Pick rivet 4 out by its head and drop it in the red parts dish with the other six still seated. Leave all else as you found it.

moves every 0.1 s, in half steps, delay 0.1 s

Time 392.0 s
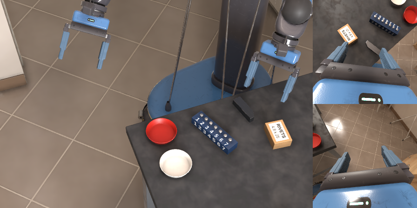C552 R443758486475565429405468505094e496739595 L566771472473584452413501550094e600735577

hold
R508500497500498500500
R521502493502496498500
R543504486503490495500
R566504479505484495500
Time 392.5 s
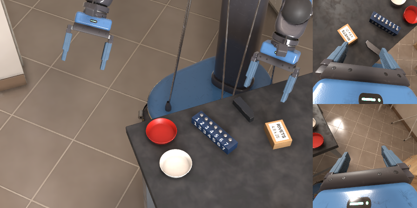C552 R448759484478567429405470501094e496739595 L566771472473584452413501550094e600735577

R585504472507480495500
R599506468509478493489
R603508468509476491500
R605508468509476491490
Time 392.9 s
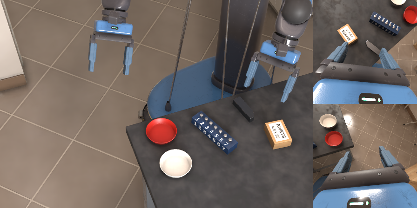C552 R468760478493572431405475483083e497739592 L566771472473584452413501550094e600735577

R603508468509476491500
R603510468509476491489
R603510468507476491500
R603512468507476491490
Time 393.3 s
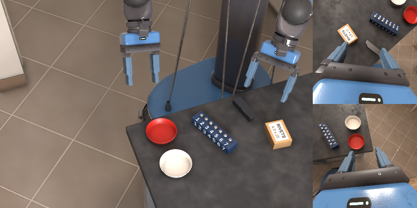C552 R491763470510576436408483465062e497738585 L566771472473584452413501550094e600735577

R603516468509476491500
R603516468509476491495
R601520468509476491500
R597524469509476491500
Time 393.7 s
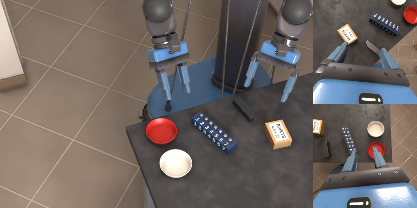C552 R514767463526579444415491448046e500735574 L566771472473584452413501550094e600735577

R588528468507478491500
R579530469505480493500
R560528478505484495500
R538520485503490495500
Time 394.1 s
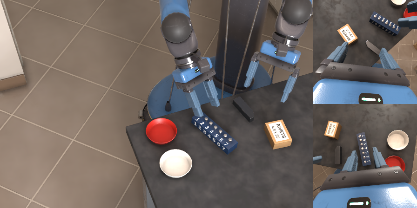C552 R531773457537580453423498436046e503731564 L566771472473584452413501550094e600735577

R517512492502494498500
R504504497
hold
hold
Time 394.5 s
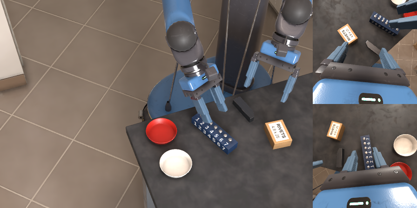C552 R533775455540580455425500434046e504730562 L566771472473584452413501550094e600735577

R500500498500500500476
R505504493
R509512489
R508524487
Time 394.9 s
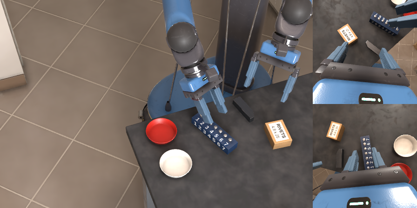C552 R534776454540580455425500434027e504729560 L566771472473584452413501550094e600735577

R508534487500500498500
R507532491
R502524498
R500518500
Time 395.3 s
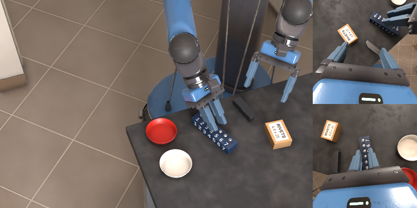C552 R535783452540580455425501434022e504727558 L566771472473584452413501550094e600735577

R500512500
R500506502
hold
R500500500
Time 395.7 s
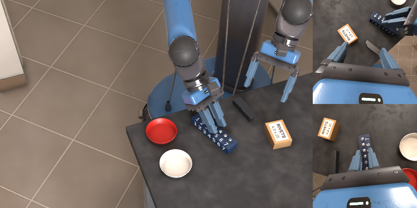C552 R535785452540580455425500434022e504727558 L566771472473584452413501550094e600735577

R500500500500500500478
hold
hold
hold
hold
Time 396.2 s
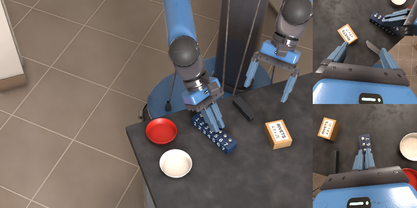C552 R535785452540580455425500434008e504727558 L566771472473584452413501550094e600735577

hold
R500498500
R500490500
R500480500
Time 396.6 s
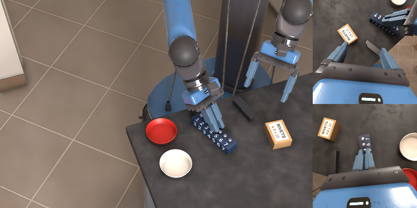C552 R535784452540580455425500434008e504727558 L566771472473584452413501550094e600735577

R500470500
R500466500
R500468500
R500474500
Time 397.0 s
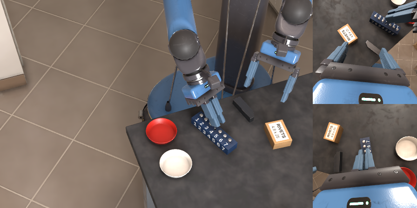C552 R535777452540580455425500434008e504728558 L566771472473584452413501550094e600735577

R500484500
hold
hold
hold
R488496500498502502500
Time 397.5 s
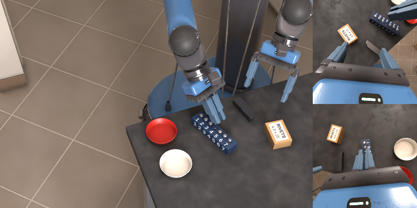C552 R535775452540580455425500434008e504728558 L566771472473584452413501550094e600735577

R474490500497504506500
R449490499495506511500
R427490498494508515500
R409496498493512519500
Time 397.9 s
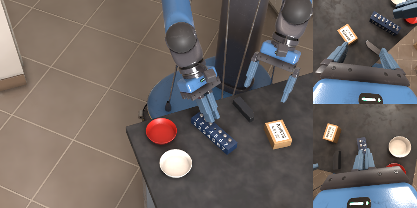C552 R527774452534581451423494436008e502729561 L566771472473584452413501550094e600735577

R401506497491514521500
R403522497491514521500
R413534498491512521500
R439540498492510515500
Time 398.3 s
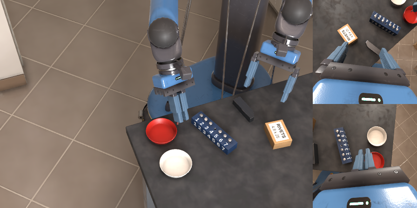C552 R506776451516581444419478445008e499731565 L566771472473584452413501550094e600735577

R467538498495506509500
R486532500
R494524501
R498512500
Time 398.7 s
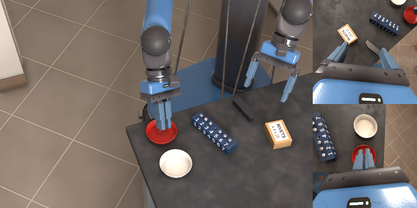C552 R499784451509580441419472449008e498731566 L566771472473584452413501550094e600735577

hold
hold
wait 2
R500500500500500502516
hold
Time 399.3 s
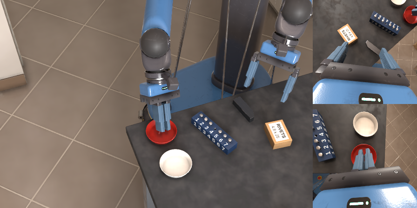C552 R499785451509580441419472449008e498731565 L566771472473584452413501550094e600735577

hold
hold
hold
hold
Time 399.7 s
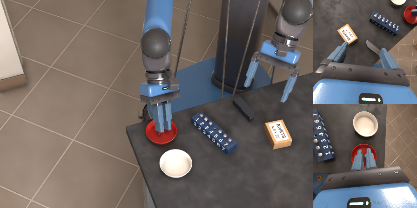C552 R499785451509580441419471449024e498731565 L566771472473584452413501550094e600735577

R500494500500500500506
R500484502
R501472506500500500532
R499456510
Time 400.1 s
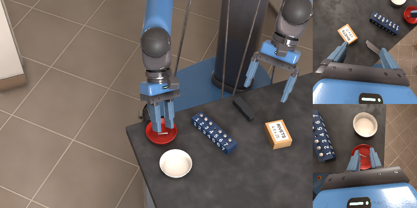C552 R499783452509580441419471449037e498732566 L566771472473584452413501550094e600735577

R496442519500500500540
R496434529500500500536
R495436535
R495444535
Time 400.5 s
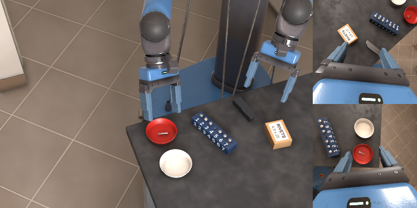C552 R498770456509580441419471449093e498734571 L566771472473584452413501550094e600735577

R496458529
R499472520
R499484510
hold
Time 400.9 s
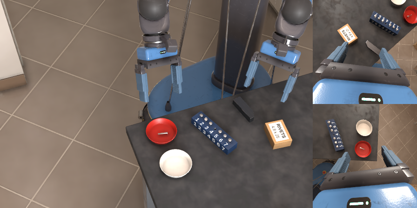C552 R498761462509580441419471449094e498735574 L566771472473584452413501550094e600735577

R500500502
hold
hold
hold
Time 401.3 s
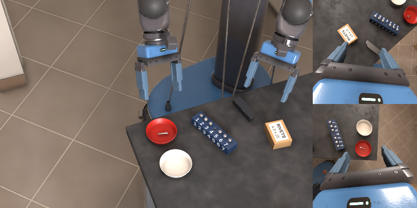C552 R498761463509580441419471449094e498735574 L566771472473584452413501550094e600735577

hold
hold
hold
hold
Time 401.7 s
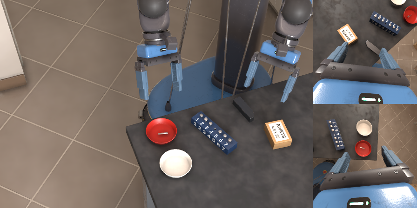C552 R498761463509580441419471449094e498735574 L566771472473584452413501550094e600735577

done
